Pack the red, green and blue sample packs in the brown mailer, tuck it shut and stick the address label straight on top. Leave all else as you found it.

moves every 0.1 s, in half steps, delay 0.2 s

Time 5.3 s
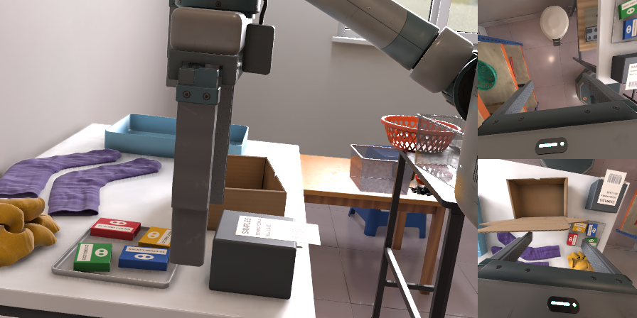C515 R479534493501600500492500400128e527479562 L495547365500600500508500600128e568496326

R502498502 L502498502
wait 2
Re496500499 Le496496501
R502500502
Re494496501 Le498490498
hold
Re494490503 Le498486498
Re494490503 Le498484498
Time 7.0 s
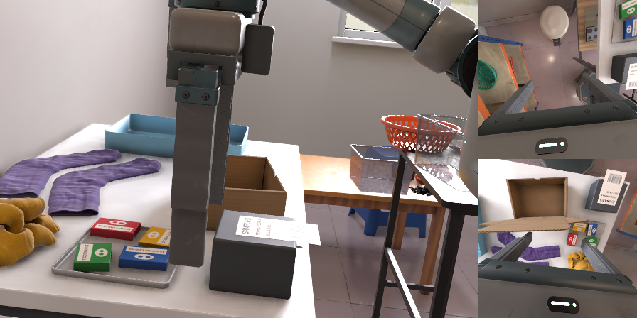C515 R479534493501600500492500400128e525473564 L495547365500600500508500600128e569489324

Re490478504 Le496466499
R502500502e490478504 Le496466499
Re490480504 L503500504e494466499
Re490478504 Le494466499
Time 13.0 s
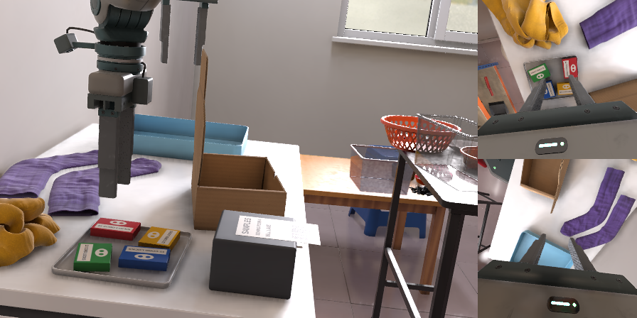C515 R473535567500600500403500476059e541439611 L459573461501600500510500600059e506465402

hold
R506498499
hold
L504498497
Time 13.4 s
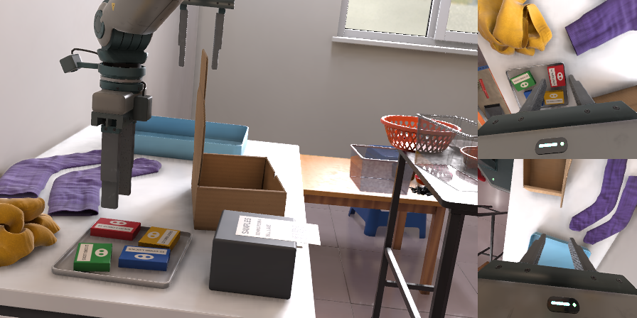C515 R480537574500600499400500491059e548439618 L458581471500600500510500600059e506471413

hold
hold
hold
R503496495 L504496497
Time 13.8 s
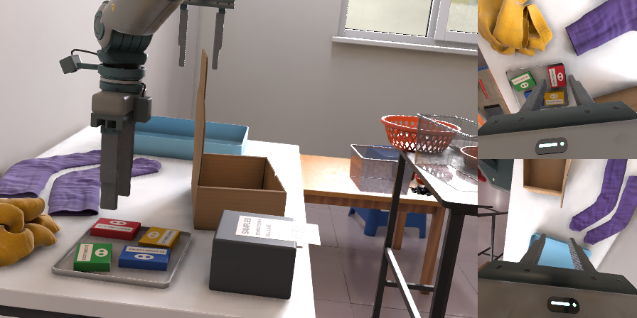C515 R481537574500600500400500491059e548439618 L458581471500600500510500600059e506471413

R503494495
hold
R504496497
hold
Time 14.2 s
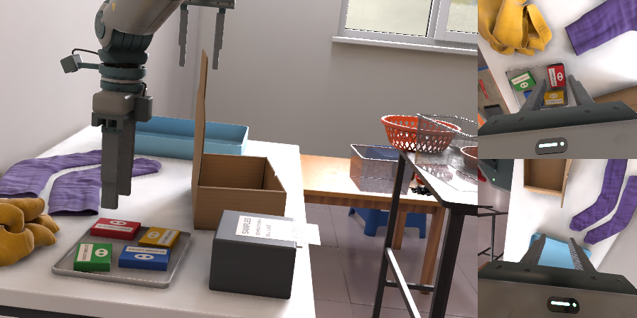C515 R481536573500600500400500491059e548439618 L458581471500600500510500600059e506471413

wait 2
L503516495
L505532493
L507546493
L505546495
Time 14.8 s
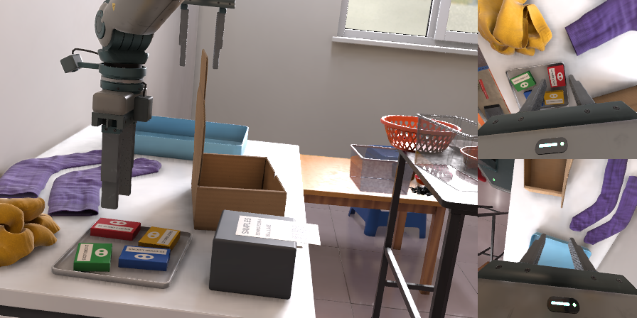C515 R481536573500600500400500491059e548439618 L458582471500600500510500600059e506473413

L503540495
L504534497
L502522498
hold
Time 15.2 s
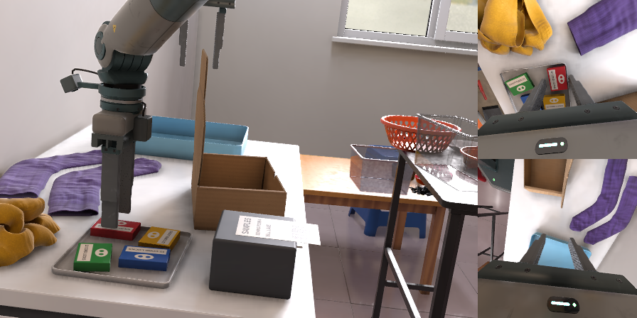C515 R481536573500600500400500491059e548439618 L459589470500600500510500600059e507477415

hold
hold
L504496497500502500497
hold
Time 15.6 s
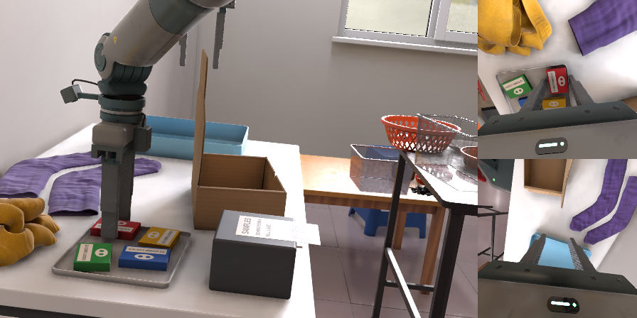C515 R481536573500600500400500491059e548439618 L459592470500600500510500600059e508480416

L502496498500500500497
L502498498
L502498498500500500497
hold
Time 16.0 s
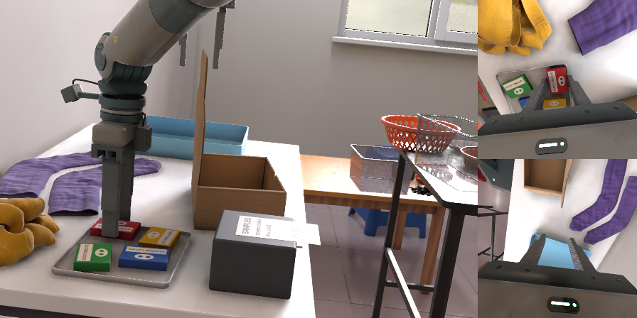C515 R481536573500600500400500491059e548439618 L459592470500600500510500599053e508479416

L504498497500500500497
hold
hold
hold
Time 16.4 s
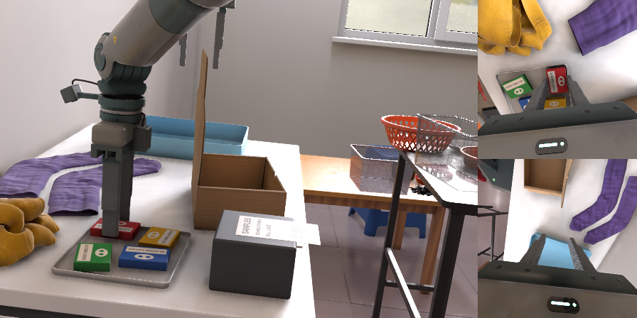C515 R481536573500600500400500491059e548439618 L459592470500600500510500599048e508480416

hold
hold
L502498498
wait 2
L504468497
L509440493e488456478
L526418470e485432440
L552420443e490426408
L577432419500498500500e499432387
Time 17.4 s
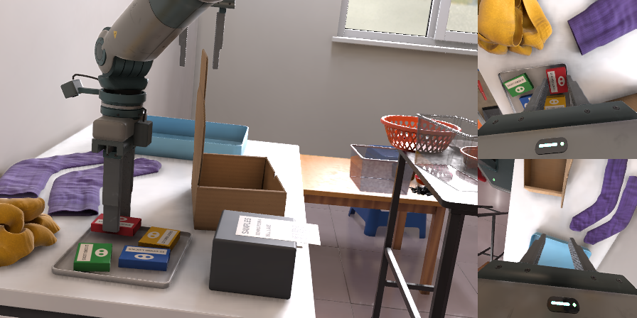C515 R481536573500600500400500491059e548439618 L459586469500600500510500599048e507473412

L592446413e510442381
L610458424e514454397
L623466444500498498500e515464417
L632474477e512474446
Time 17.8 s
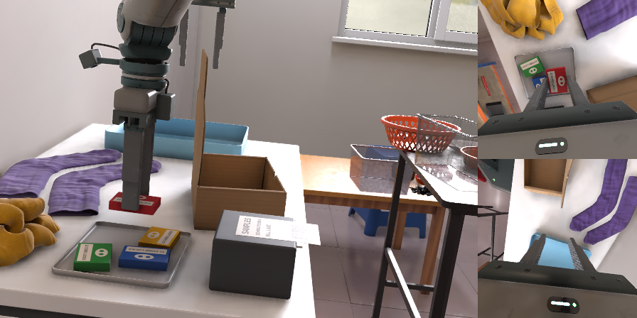C515 R481536573500600500400500491059e548439618 L471575458499600500510500600048e508462392

L636480505500498498500e506488475
L631486536500498498500e497498509
L619490562
L595492592500498498500
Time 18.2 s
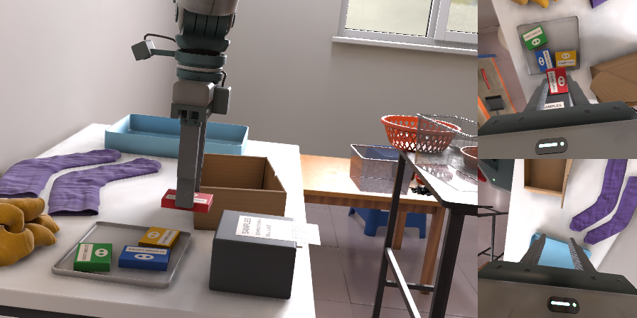C515 R481536573500600500400500491059e548439618 L490571454499600500509500600048e509458384

L570494613
L542496629500498498500e480522618
L519498635e484518630
L505498637502498500500e490518631
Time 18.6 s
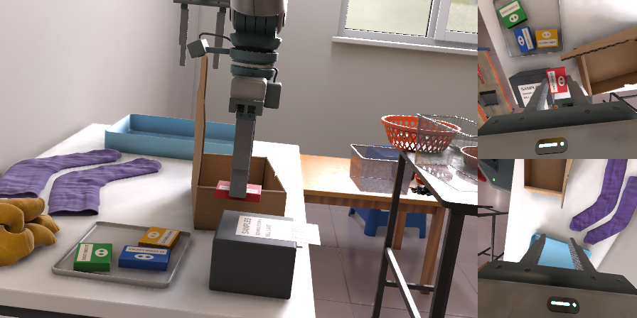C515 R481536573500600500400500491059e548439618 L508570470499600499507501600048e506461399

L499498638502498500500e498520628
L499502636e506526627
L498512632502498500500e513532625
L499544609
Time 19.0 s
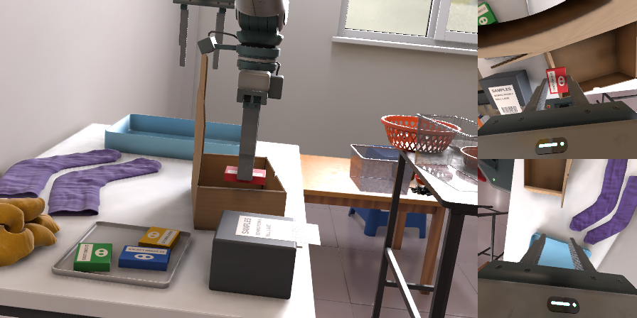C515 R481537573500600500400500491059e548439618 L508570494500600499506501600048e504464421

L498576581500498502500
L501600542
L500600516
L500580500502500502500e521556519
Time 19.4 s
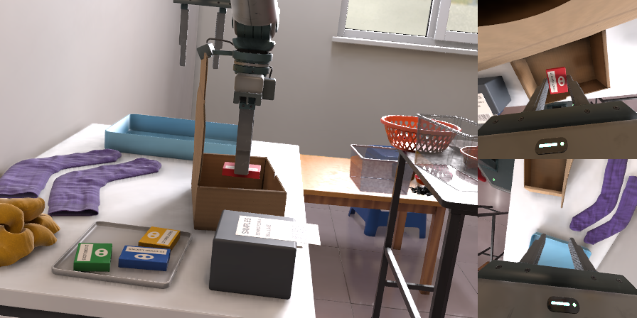C515 R481536574500600500400500491059e548439618 L507578512501600499505501600048e508474438

L499556496
L499530496
L501514496500500502497
hold
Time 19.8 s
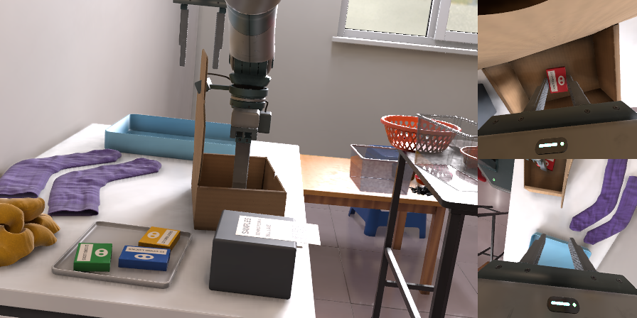C515 R481536573500600500400500491059e548439618 L507591513500600500505500600047e511481440

hold
L503512495502500500496
hold
hold
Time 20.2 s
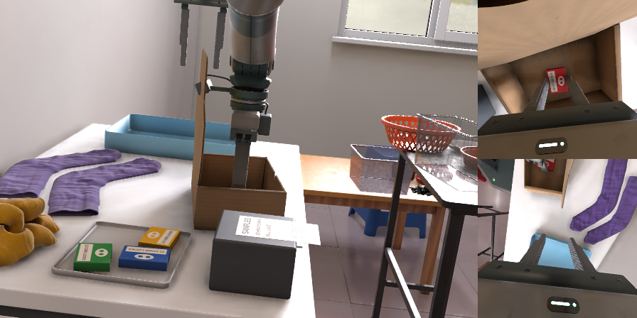C515 R481536573500600500400500491059e548439618 L507591513500600498505502600046e511481441

R502498498 L502498498500500500500
L502498498500500500509
L502500498500500500497
L501500496500500500496
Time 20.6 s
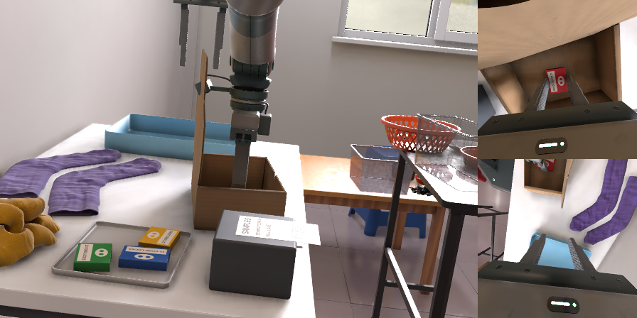C515 R481536573500600500400500491059e548439618 L507591514499600498505502600045e511480441

hold
L501500496
hold
hold
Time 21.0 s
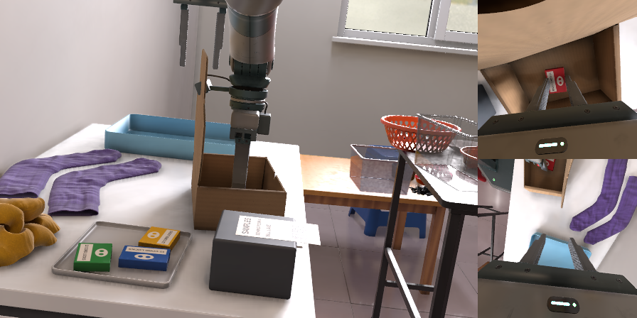C515 R481536573500600500400500491059e548439618 L507591514500600498505502600041e511481441

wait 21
L501482496502500502518
L501464496
L501452494
L502452498500500500500
L504466497
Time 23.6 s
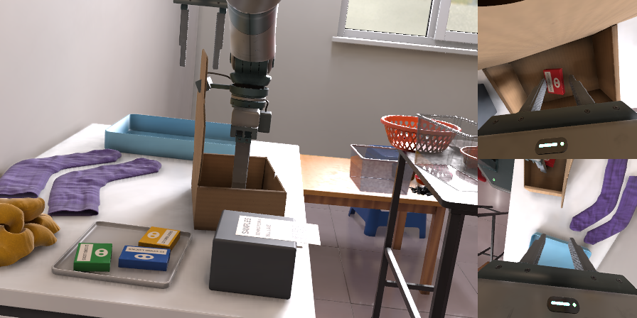C515 R481537573500600500400500491059e548439618 L507589513499600498505502600059e510479440

hold
hold
L502498498
hold
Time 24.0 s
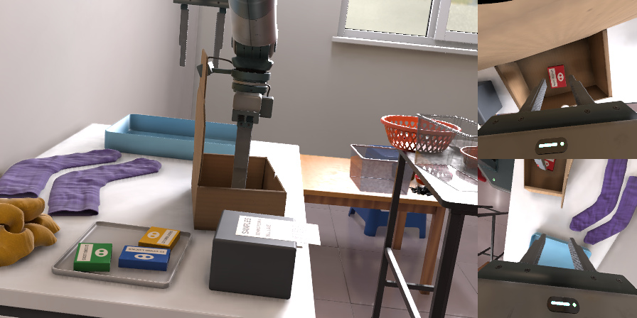C515 R481536573500600500400500491059e548439618 L507582513499600498505502600059e509475439

hold
L502498498500500500519
hold
hold
hold
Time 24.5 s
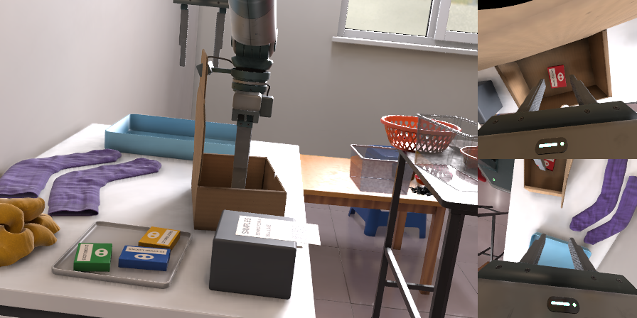C515 R481536573500600500400500491059e548439618 L507582513499600498505502600078e509475439

L502484498
L502462498e492470501
L503438481e484456478
L504428451500498500500e478444449
L505438412500496500500e477450415
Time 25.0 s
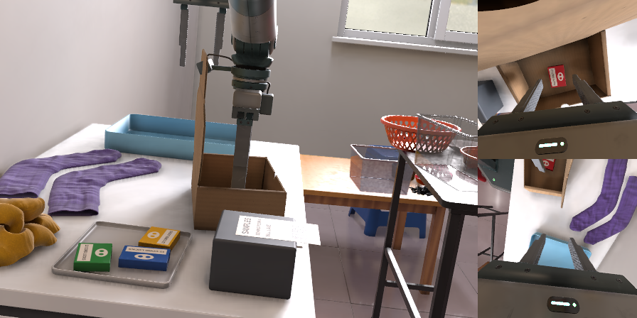C515 R481537573500600500400500491059e548439618 L507579513499600498505502600078e508471438

L506462382500494500500
L507484363500492500500
L508496357502492498500
L504498356502492498500e504488368
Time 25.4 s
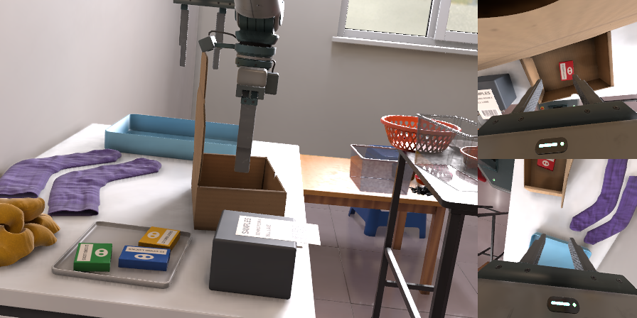C515 R481536573500600499400500491059e548439618 L508570499499600499503501600078e504464421

L500500356500492498500e510484369
L488500360500492500500e515480378
L471502365500490500500e522484381
L448504373500490500500e526484391
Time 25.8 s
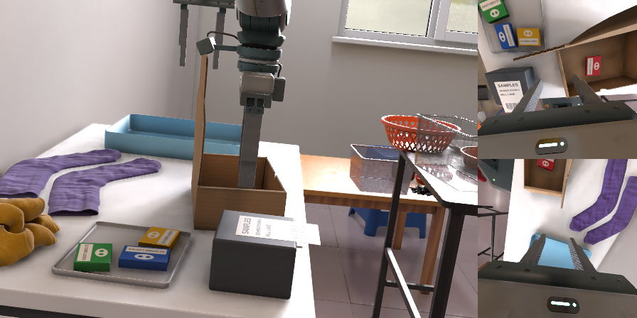C515 R481537573500600500400500491059e548439618 L508570475500600500498500600078e506462398

L423506384500492500500e525486411
L403506400500492500500
L390508416500492500500
L382512429500492500500
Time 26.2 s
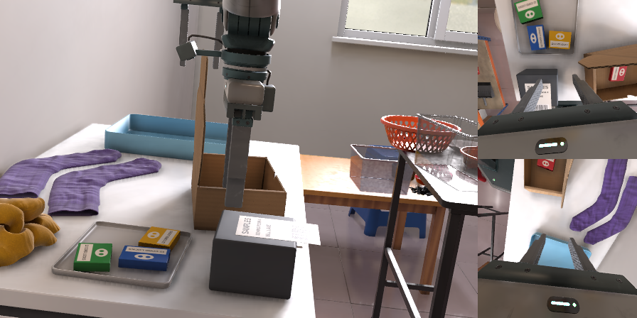C515 R481536573500600500400500491059e548439618 L499571454499600500493500600078e511459381

L376518444500492500500
L373526461500492500500e492526530
L370534482500492502500e486538555
L380538498500494502500e483546573
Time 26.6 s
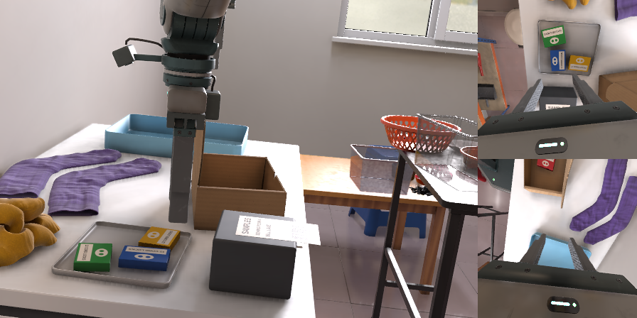C515 R481536573500600500400500491059e548439618 L482573443500600500489500599078e512460378

L401538511
L431528515500498502500
L465516511
hold
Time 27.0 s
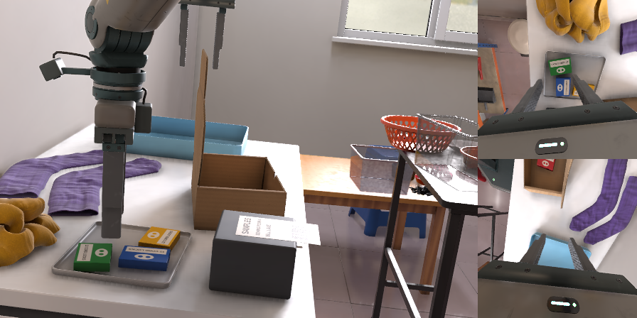C515 R481536573500600500400500491059e548439618 L459580441501600500485500599078e509468390

hold
hold
hold
hold
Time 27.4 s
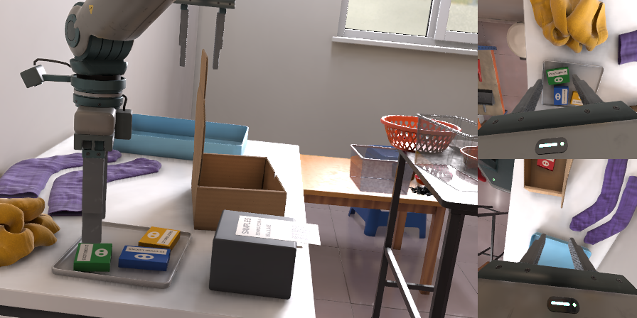C515 R481536573500600500400500491059e548439618 L456581442500600501484499599078e509469391

hold
L502498500
L502498500
hold
L502498500
hold
L502498500
hold
L502500500
